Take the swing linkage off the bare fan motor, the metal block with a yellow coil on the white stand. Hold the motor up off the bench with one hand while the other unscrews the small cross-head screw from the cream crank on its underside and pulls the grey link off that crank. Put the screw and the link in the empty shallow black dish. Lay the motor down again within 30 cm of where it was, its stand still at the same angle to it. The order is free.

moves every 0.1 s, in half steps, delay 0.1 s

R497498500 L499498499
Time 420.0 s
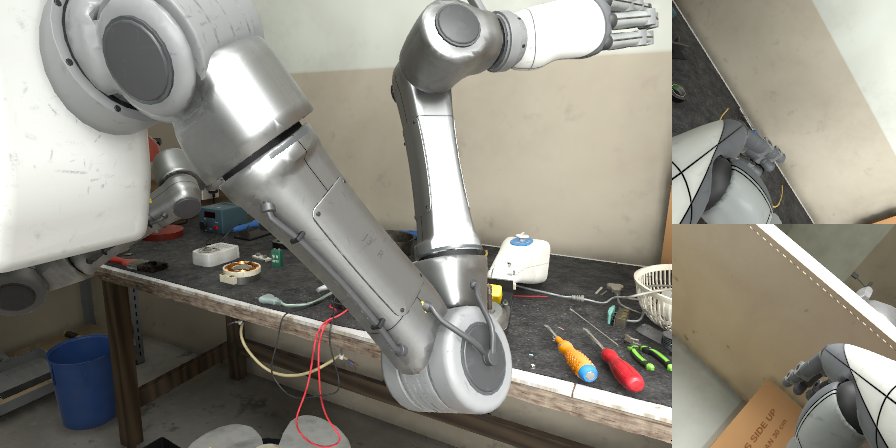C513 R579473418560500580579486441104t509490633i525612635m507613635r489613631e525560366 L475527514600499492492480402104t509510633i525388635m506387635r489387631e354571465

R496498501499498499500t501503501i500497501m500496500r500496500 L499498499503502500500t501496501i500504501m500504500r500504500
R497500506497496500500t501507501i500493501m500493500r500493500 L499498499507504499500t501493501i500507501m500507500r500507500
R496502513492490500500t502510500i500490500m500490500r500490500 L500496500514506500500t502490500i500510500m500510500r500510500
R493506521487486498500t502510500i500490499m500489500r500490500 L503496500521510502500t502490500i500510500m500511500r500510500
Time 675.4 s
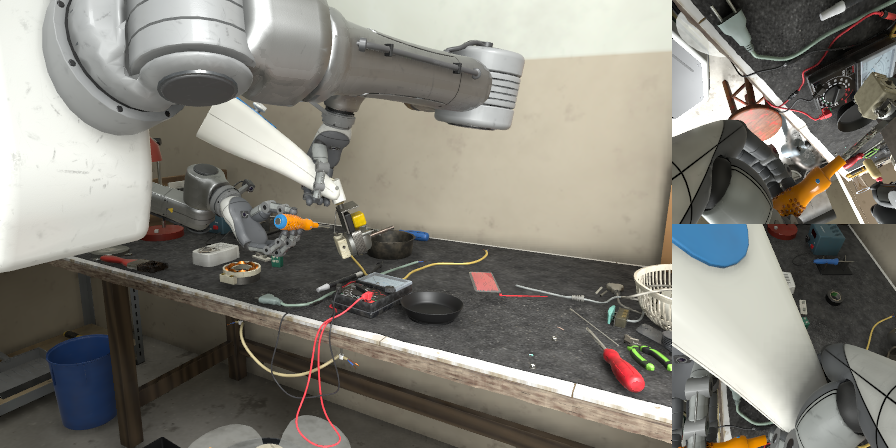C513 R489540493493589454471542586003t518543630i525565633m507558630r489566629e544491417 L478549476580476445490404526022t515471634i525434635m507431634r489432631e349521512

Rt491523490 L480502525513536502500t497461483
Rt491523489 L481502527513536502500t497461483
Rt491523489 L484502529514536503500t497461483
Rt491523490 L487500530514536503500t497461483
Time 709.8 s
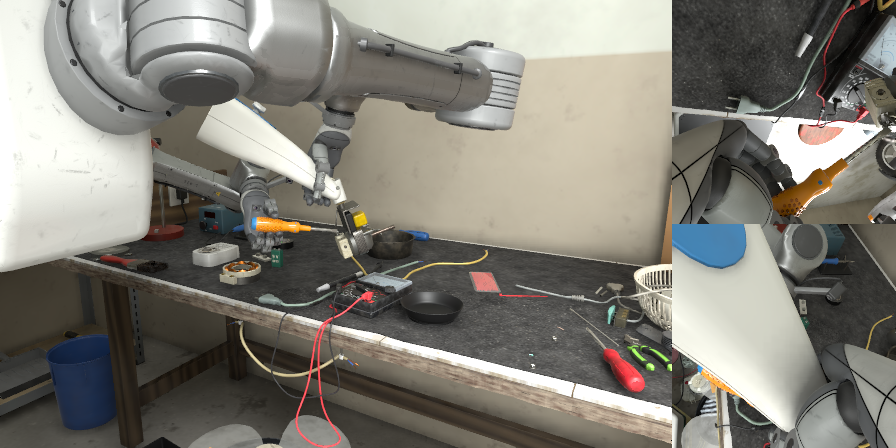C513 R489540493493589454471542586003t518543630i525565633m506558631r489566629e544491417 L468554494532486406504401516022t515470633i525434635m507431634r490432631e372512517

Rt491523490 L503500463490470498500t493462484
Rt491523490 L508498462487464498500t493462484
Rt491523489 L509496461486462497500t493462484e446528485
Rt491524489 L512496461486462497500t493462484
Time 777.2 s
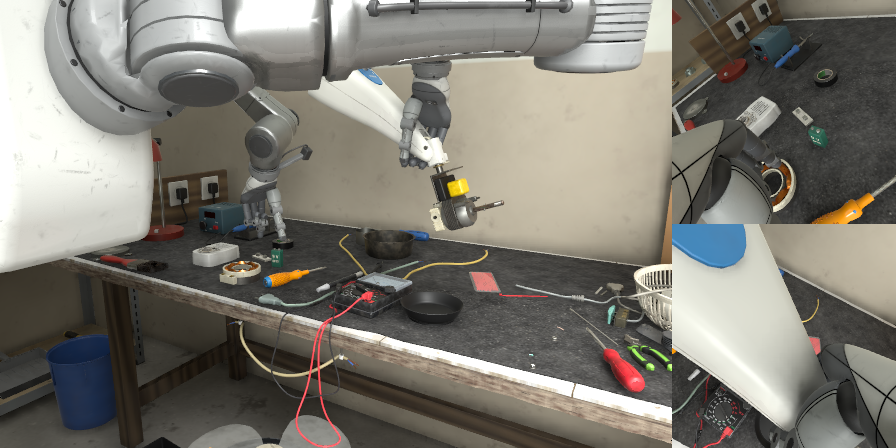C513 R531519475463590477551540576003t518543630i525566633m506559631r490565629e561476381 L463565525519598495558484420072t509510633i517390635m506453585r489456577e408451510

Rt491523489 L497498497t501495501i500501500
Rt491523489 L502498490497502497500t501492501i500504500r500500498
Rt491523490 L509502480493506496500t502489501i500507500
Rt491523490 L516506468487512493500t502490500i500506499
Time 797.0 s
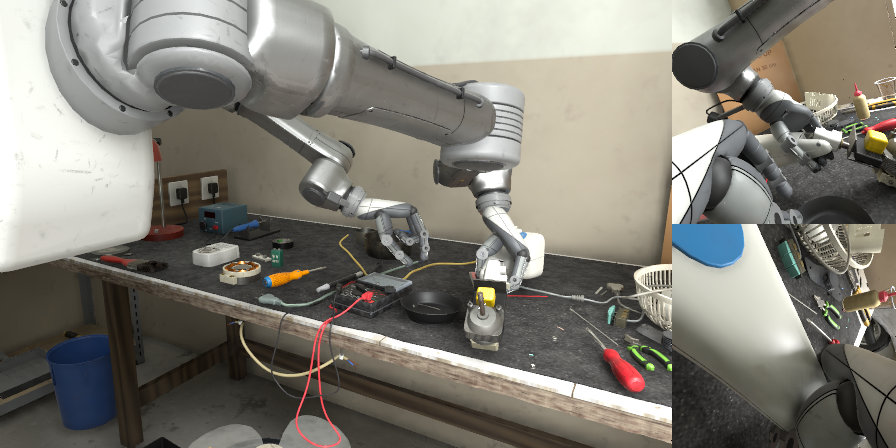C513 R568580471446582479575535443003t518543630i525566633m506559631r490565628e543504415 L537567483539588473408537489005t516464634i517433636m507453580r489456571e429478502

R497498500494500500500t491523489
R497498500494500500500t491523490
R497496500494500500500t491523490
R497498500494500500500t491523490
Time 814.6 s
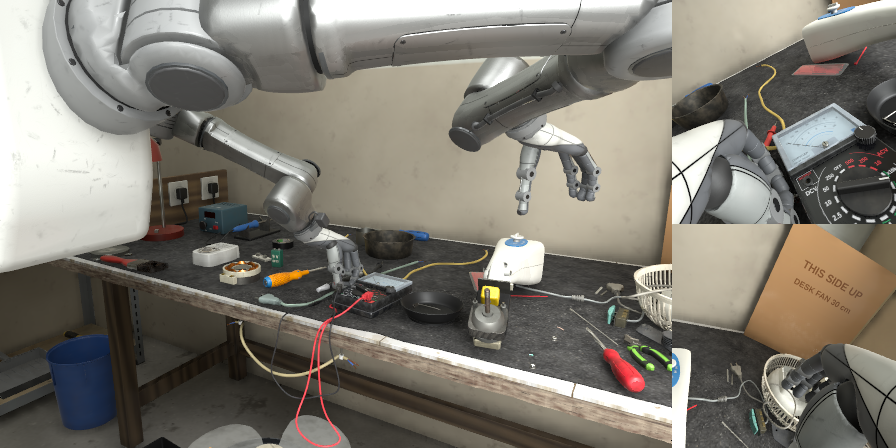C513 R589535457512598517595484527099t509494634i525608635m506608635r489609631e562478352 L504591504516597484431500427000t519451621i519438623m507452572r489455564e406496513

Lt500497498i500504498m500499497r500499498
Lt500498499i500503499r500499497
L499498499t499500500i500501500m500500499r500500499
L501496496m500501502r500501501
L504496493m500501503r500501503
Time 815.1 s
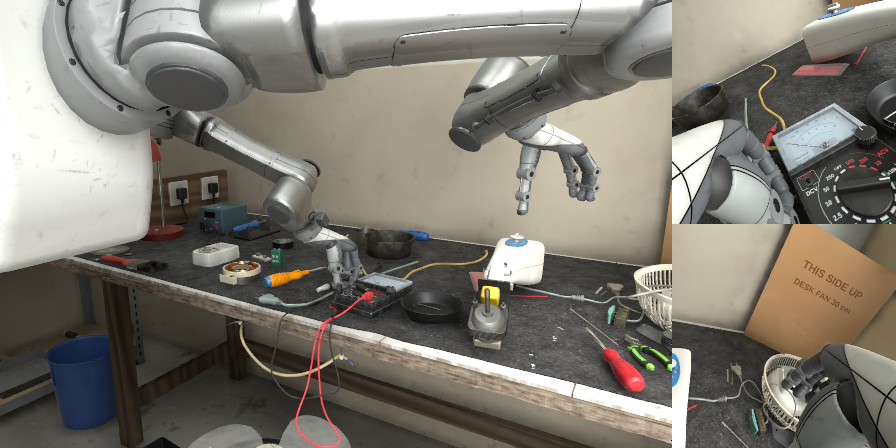C513 R589535457512598517595484527099t509494634i525608635m506608635r489609631e562478352 L504591504516597484431500427000t519451621i519438623m507452570r489454561e406496513

L506496492i500501499
L506498492m500500502
L506498492r500500501
L507498490t500498499i500502499
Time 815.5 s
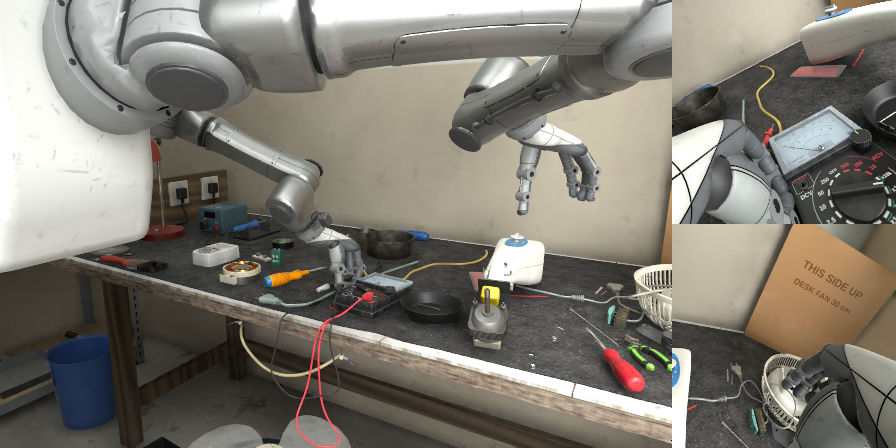C513 R589535457512598517595484527099t509494634i525608635m506608635r489609631e562478352 L506591503516597484431500427000t519452622i519438623m507453572r489455564e408496513

L507498490t500499500i500501500
L507498490
L504498493
L503498494t500499499i500502499
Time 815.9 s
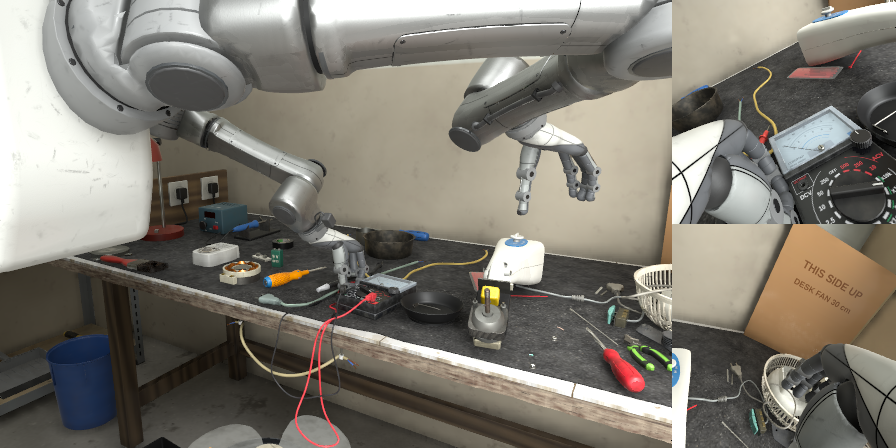C513 R589535457512598517595484527099t509494634i525608635m506608635r489609631e562477352 L508591502516597484431500427000t519452622i519438623m507453573r489455565e409497512

hold
hold
Lt500499500
hold
hold
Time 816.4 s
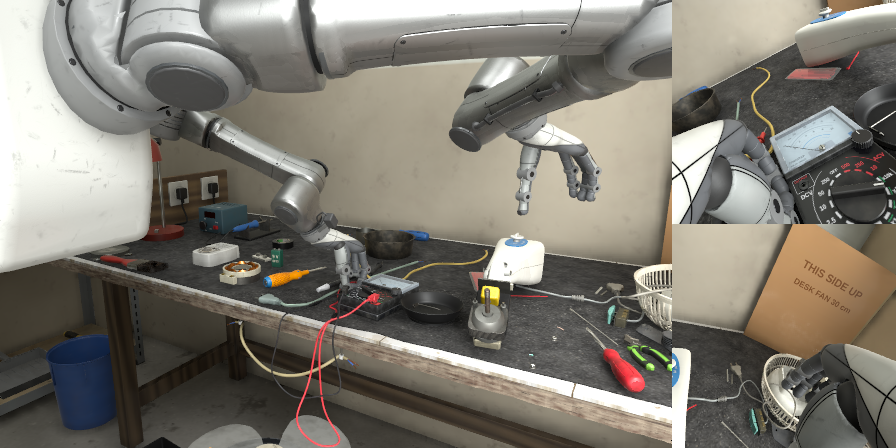C513 R589535457512598517595484527099t509494634i525608635m506608635r489609631e562477352 L508591501516597484431500427000t519452621i519438623m507453573r489455565e410497512

Lt499501500i500500499m500500501r500501501
L497498503t499508500i500497500m500501503r500501504
L500498506t497514501i499494501m499500506r500501505
L500498506t498514500i499494501m499500506r500501505
L500498503m500500502
Lt499504500m500500502
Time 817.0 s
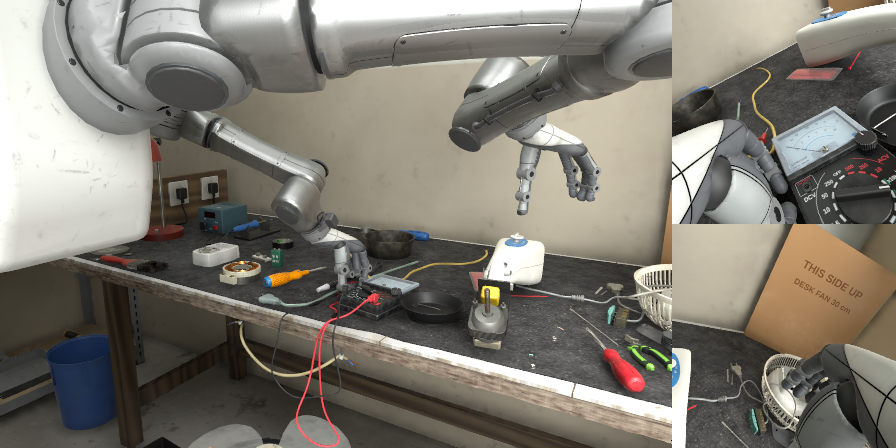C513 R589535457512598517595484527099t509494634i525608635m506608635r489609631e562478352 L509591502516597484431500428005t517464622i518433624m507453579r489457570e410497512

Lm500500501
hold
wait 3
L497500500503506503500
L496502501506512503500
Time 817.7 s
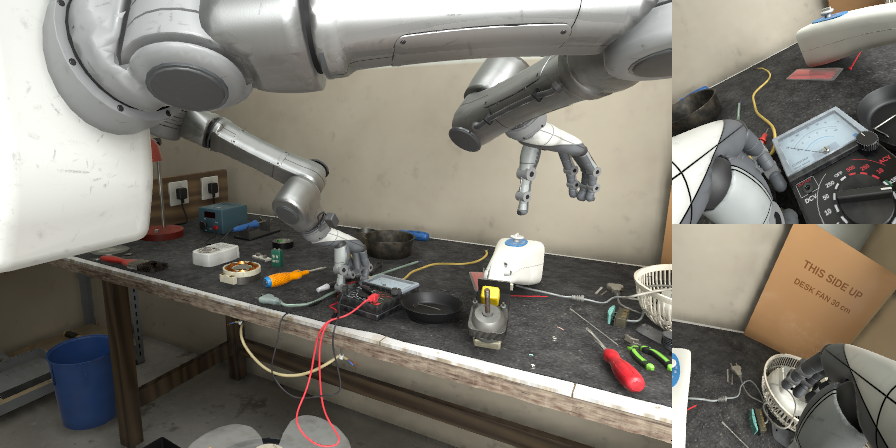C513 R589535457512598517595484527099t509494634i525608635m506608635r489609631e562478352 L509591502516597484431500427009t517468622i518431624m507453580r489457571e410497512

L494506503508518506500
L494510503508518506500
L496508501506516506500
L496508501506514506500
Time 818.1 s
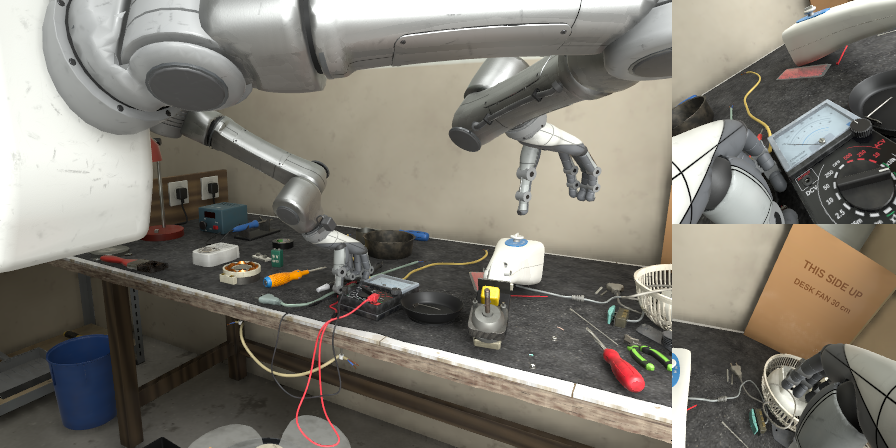C513 R589535457512598517595484527099t509494634i525608635m506608635r489609631e562478352 L508592503511599488424501435009t517468622i518431624m507453580r489457571e412495511

L497504500504512504500
L496502501
L496500501
L494500503501502499500
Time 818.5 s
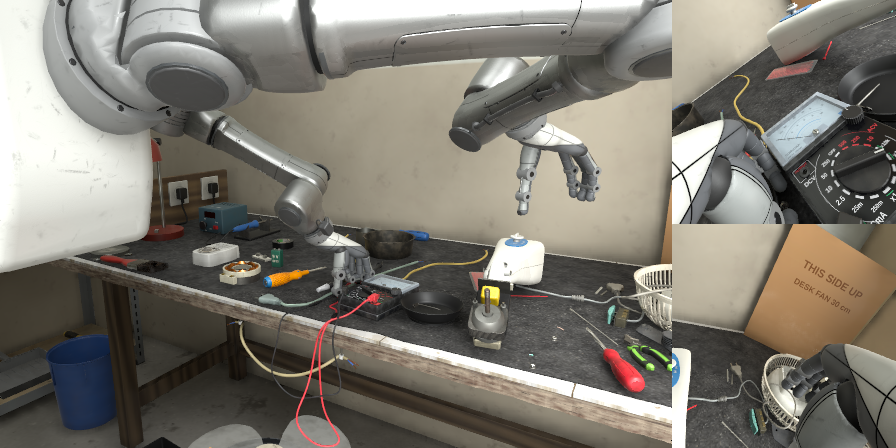C513 R589535457512598517595484527099t509494634i525608635m506608635r489609631e562478352 L508594503507599490419500441009t517468622i518431624m507453580r489457571e413494511

hold
L496498501500500500500
hold
hold
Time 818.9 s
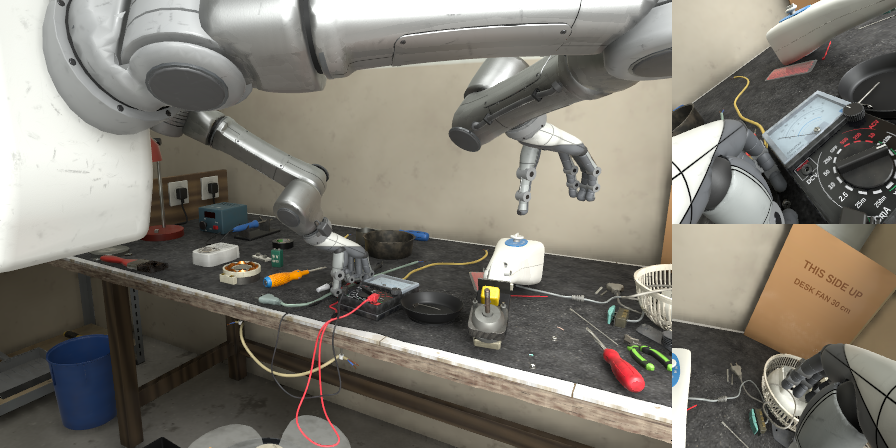C513 R588535457512598517595484527099t509494634i525608635m506608635r489609631e562478352 L507594504507599490418500442009t517468622i518431624m507453580r489457571e413495511

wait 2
L496500499
L496502499
hold
L499502499
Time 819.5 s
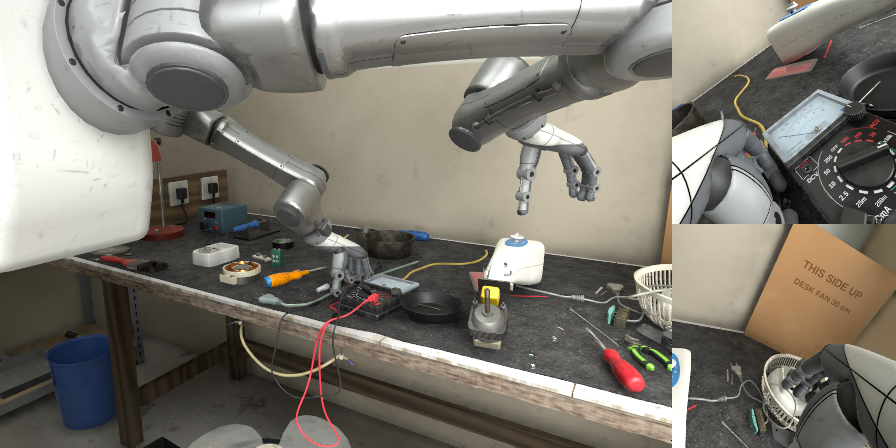C513 R589535457512598517595484527099t509494634i525608635m506608635r489609631e562478352 L507594504507599490419500442009t517468622i518431624m507453580r489457571e413495511

hold
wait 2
Lt500497500i500503500
Lt501495500i501504500
Li501505500
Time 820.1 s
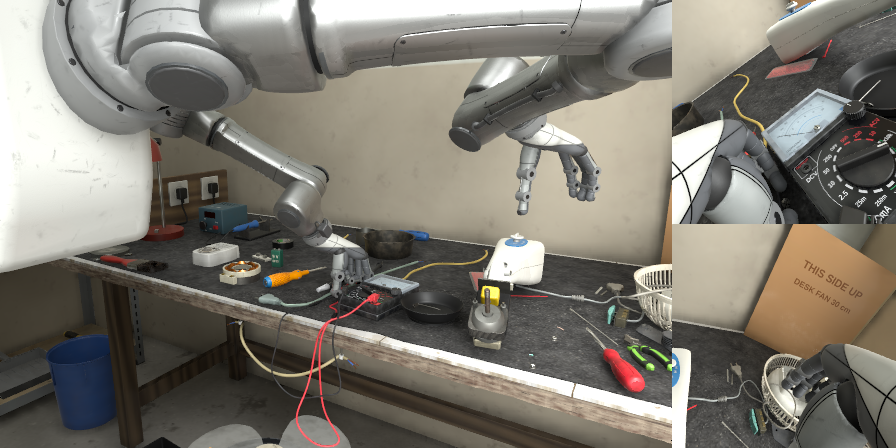C513 R589535457512598517595484527099t509494634i525608635m506608635r489609631e562478352 L507595504507599490419500442009t517467622i518431623m507453580r489457571e413495511

Lt501495500i501504500
Lt501495500i500504500
Lt501495500i500504500
Lt501495500i500504500
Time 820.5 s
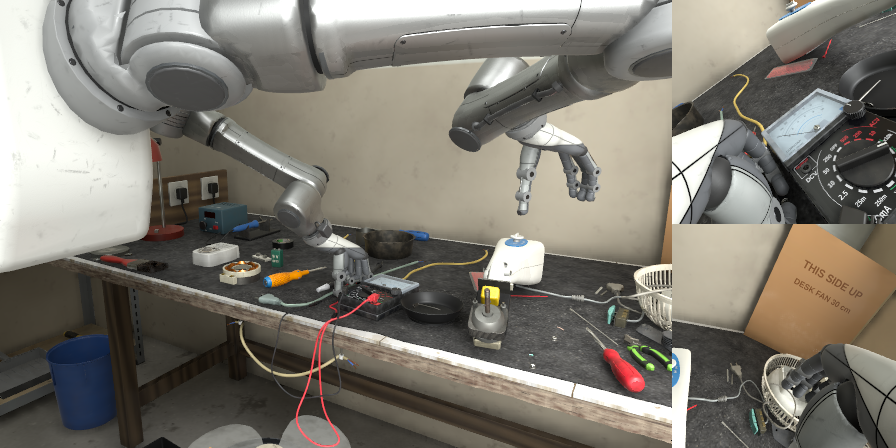C513 R589535457512598517595484527099t509494634i525608635m506608635r489609631e562478352 L507595504507599490419500442000t518461622i519437623m507453580r489457571e413495511

Lt501495500i500504500
L496500499t500499500i499500500
Lt500498499i500503499m500500499r500500499
Lt500495497i501505497m500500497r500500497
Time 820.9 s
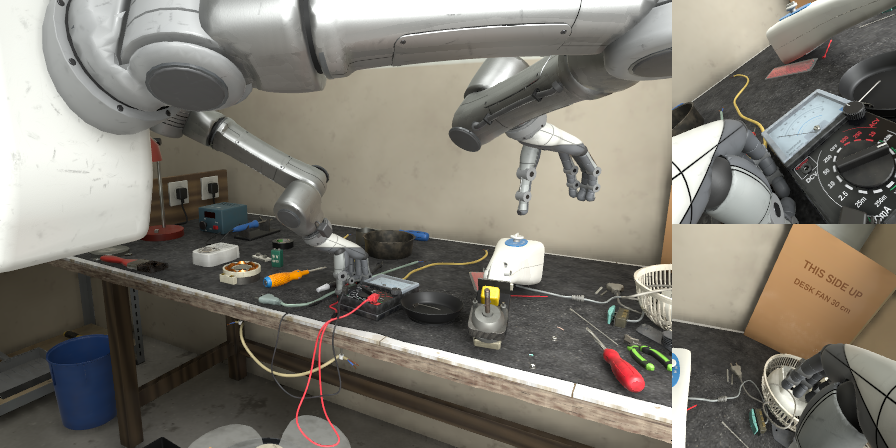C513 R589535457512598517595484527099t509494634i525608635m506608635r489609631e562478352 L507595504507599490419500442000t518457623i519439624m507453580r489457571e413495511

Lt500495498m500500496
L499502499t500494498i501506497r500500497
Lt500495498m500500497r500500497
Lt500494498i501506498m500500497r500500497
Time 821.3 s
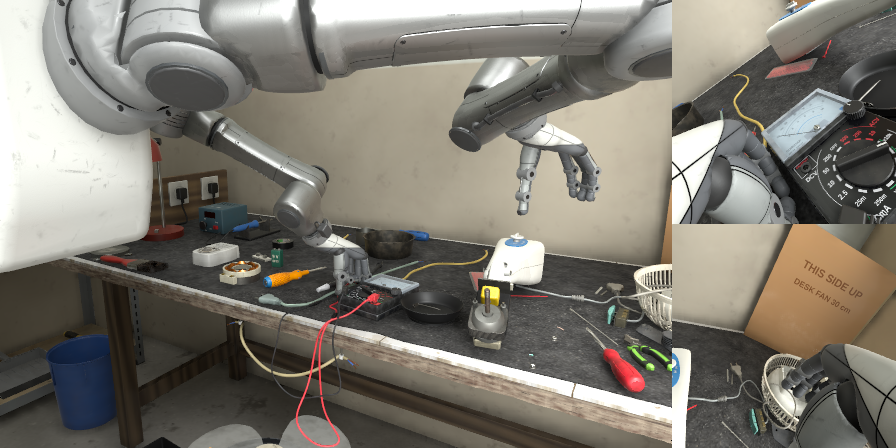C513 R589535457512598517595484527099t509494634i525608635m506608635r489609631e562478352 L507595504507599490419500442000t518457622i519439623m507453576r489457568e413495511

Lt500494498m500500497r500500497
Lt500494498m500500497r500499497
hold
L496500499t500494498m500500497r500499497
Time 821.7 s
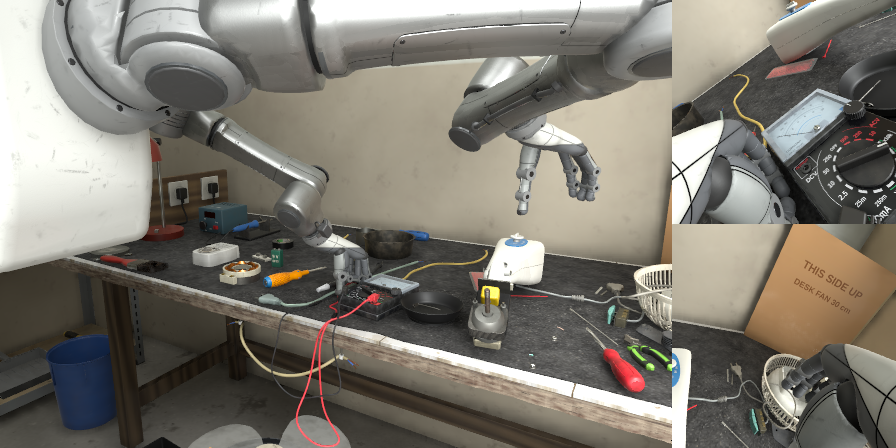C513 R588535457512598517595484527099t509494634i525608635m506608635r489609631e562478352 L507595504507599490419500442000t518457622i519439624m507453573r489457565e413495511

hold
Lm500499497r500499498
hold
hold
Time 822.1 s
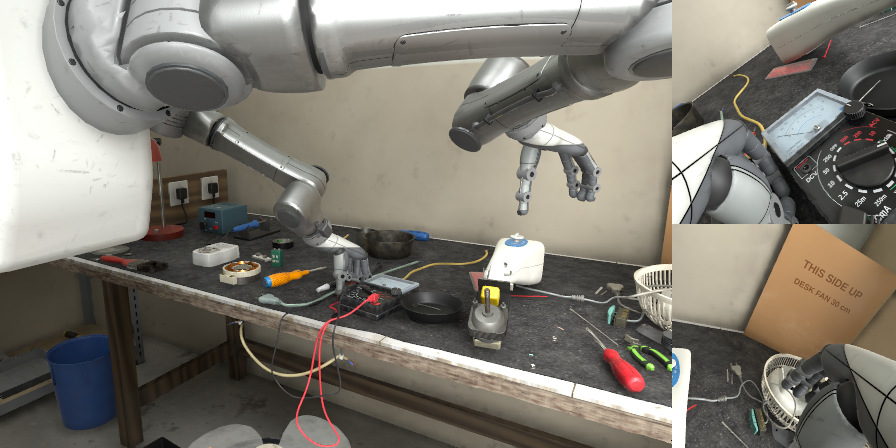C513 R589535457512598517595484527099t509494634i525608635m506608635r489609631e562478352 L507595504507599490419500442000t518457622i519439624m507452569r489455561e413495511

Lm500499499r500498499
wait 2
L499496499
hold
L497490497
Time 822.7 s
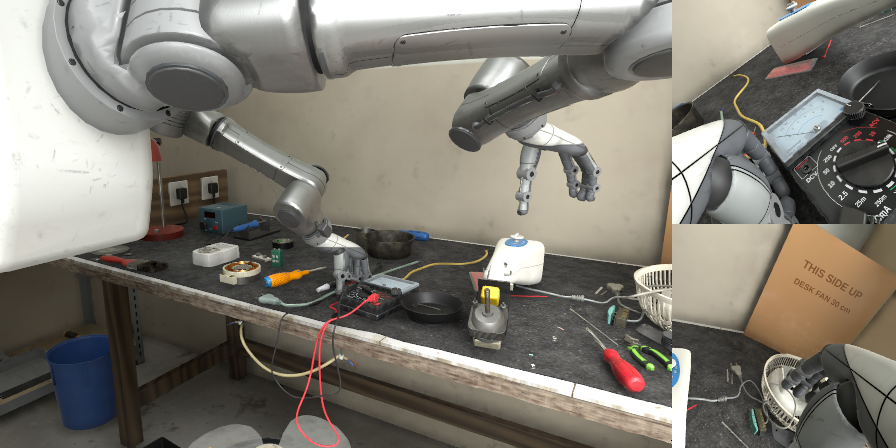C513 R589535457512598517595484527099t509494634i525608635m506608635r489609631e562478352 L507595504507599490419500442000t518457622i519439624m507451568r489453560e413495511

L496486499
L497480500
L499482499
L499488499
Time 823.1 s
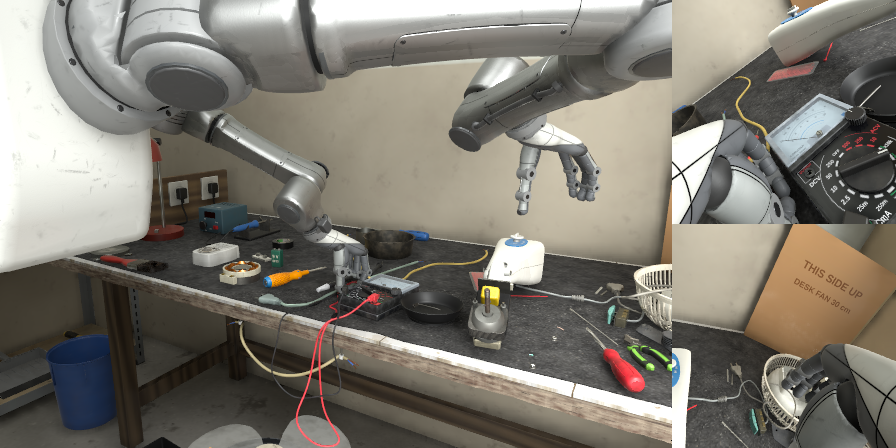C513 R588535457512598517595484527099t509494634i525608635m506608635r489609631e562478352 L507592504507599490419500442000t518457622i519439624m507451568r489453560e412493511

hold
hold
L496490499
L496482499
L497468500
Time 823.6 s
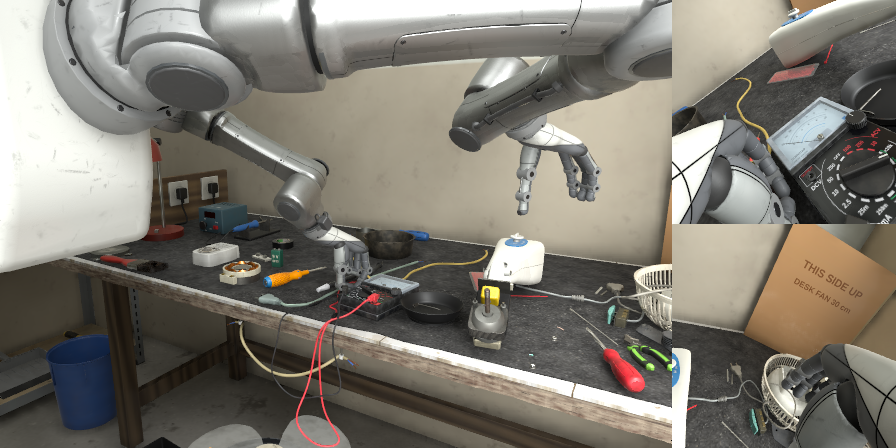C513 R589535457512598517595484527099t509494634i525608635m506608635r489609631e562478352 L507591504507599490419500442000t518457622i519439624m507451568r489453560e412492511

L500458497501502501500
L507452490503504503500
L519454479504508504500
L533462468506512503500
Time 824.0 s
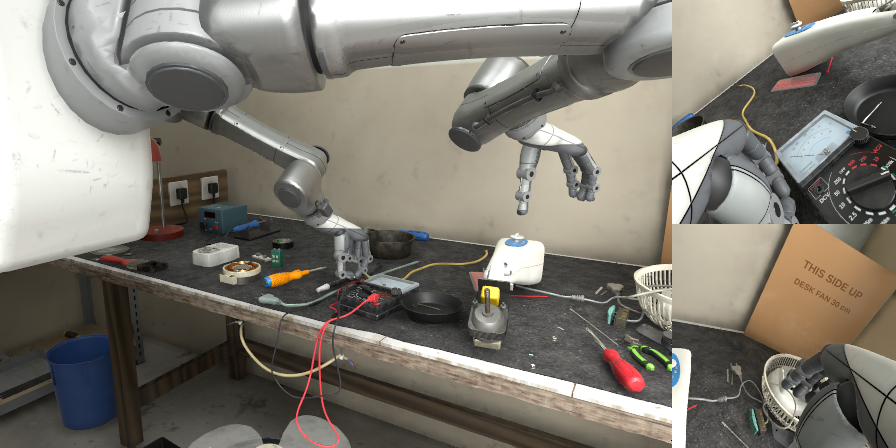C513 R588535457512598517595484527099t509494634i525608635m506608635r489609631e562478352 L508583503506599491418500443000t518457622i519439624m507451568r489453560e412487512

L544472460507514504500
L553484454507512504500
L560490450506512503500
L562496449506510503500
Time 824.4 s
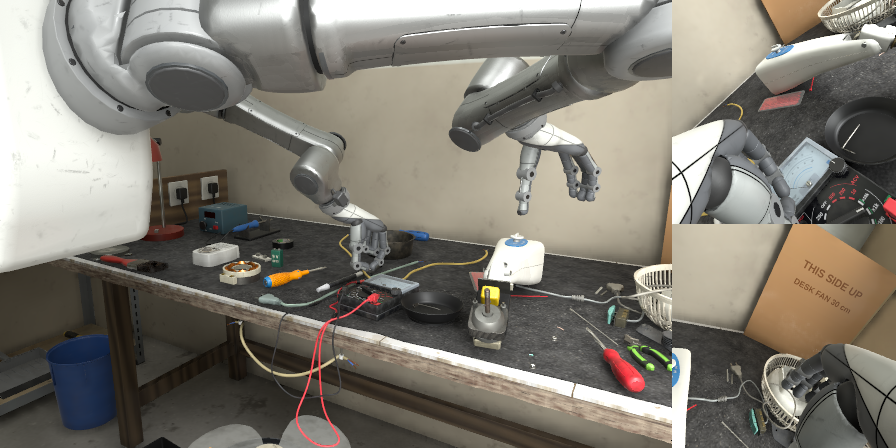C513 R589535457512598517595484527099t509494634i525608635m506608635r489609631e562478352 L517578496503600495413500450000t518457622i519439624m507451568r489453560e421483507

L562498449506508500500
L560500450506508500500
L557502450504506501500
L553508454504506501500
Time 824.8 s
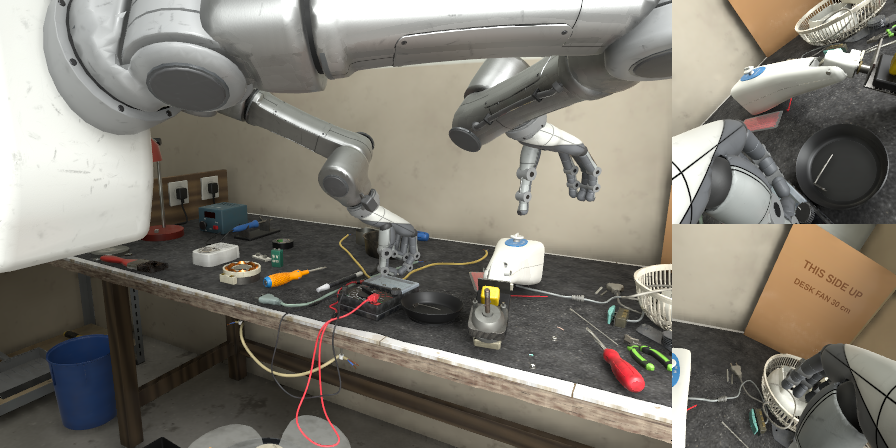C513 R589535457512598517595484527099t509494634i525608635m506608635r489609631e562478352 L528578487501600498411500455000t518457622i519439624m507451568r489453560e433485498

L549518458
L539528465
L530532474
L517536483
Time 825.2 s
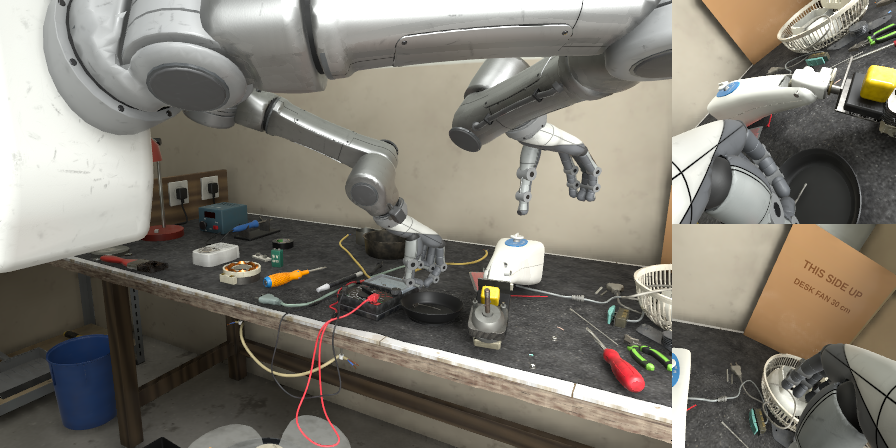C513 R589535457512598517595484527099t509494634i525608635m506608635r489609631e562478352 L540581478499600500409499458000t518457622i519439624m507451568r489453560e442491488

L509540489
L501538496
L499534499
L497524500
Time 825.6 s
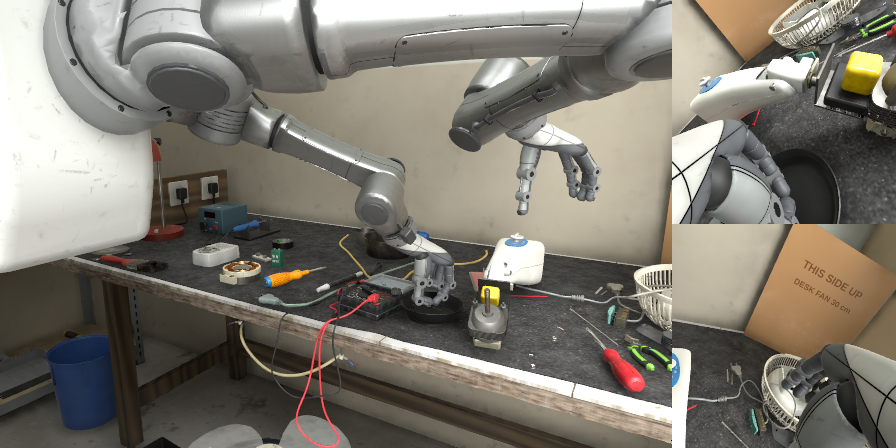C513 R589535457512598517595484527099t509494634i525608635m506608635r489609631e562478352 L544590475499600500409499458000t518457622i519439624m507451568r489453560e445498482

L496516499e497528491
L497508500e497526494
L496508499e496524496
L496508499e496518496
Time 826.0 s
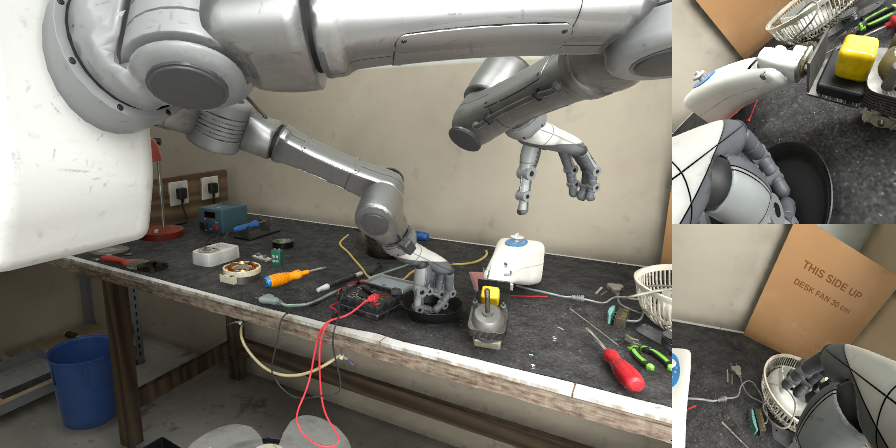C513 R588535457512598517595484527099t509494634i525608635m506608635r489609631e562477352 L544593475500600500409500458000t518457622i519439624m507451568r489453560e445502481

hold
hold
hold
L496504499t500497499i500503499
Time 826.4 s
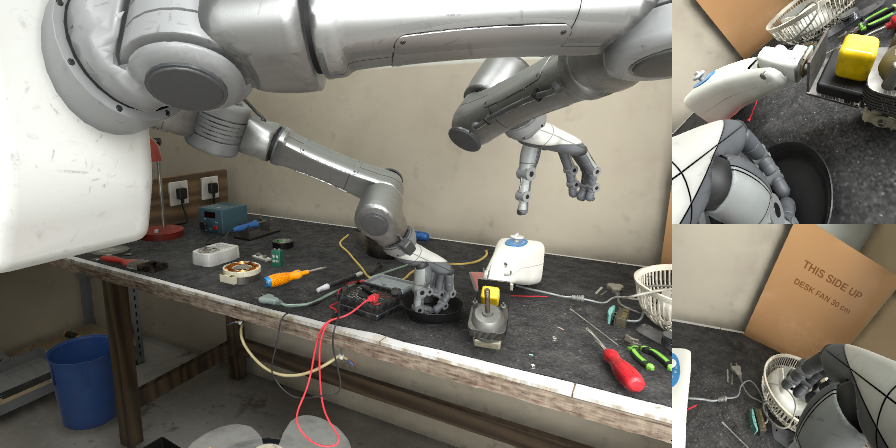C513 R588535457512598517595484527099t509494634i525608635m506608635r489609631e562478352 L544593475500600500409500458000t518457622i519439623m507451568r489453560e444503481

L496500499t500500501i500501500
L496498499t500501500i500499500
hold
Lt500501499i500498500
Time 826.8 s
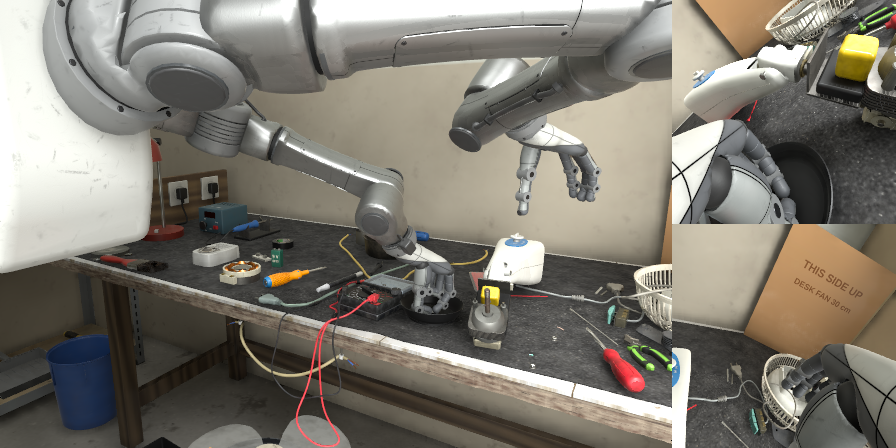C513 R589535457512598517595484527099t509494634i525608635m506608635r489609631e562478352 L544593475500600500409500458000t518458622i519439623m507451568r489453560e444503482

L496496499t500501500i500498500
L496490499t499506500i499494500m500500501r500500501
L497482500t499506500i499493500m500501506r500502505
L497470500t499505500i499497501m500502508r500501505
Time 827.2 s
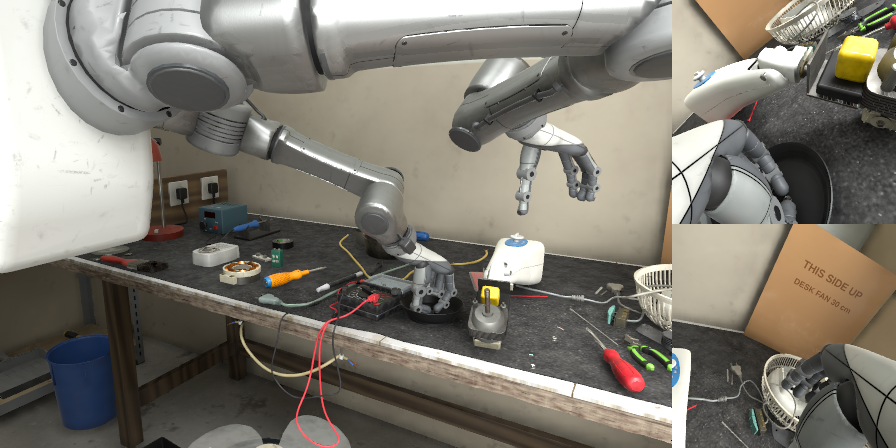C513 R589535457512598517595484527099t509494634i525608635m506608635r489609631e562478352 L544592475500600500409500458002t518462622i519435623m507451568r489453561e444503482

L496462499m500502508r500501506
L496456499m500500506r500501506
L497458497m500500502
L497472500m500500502r500502504
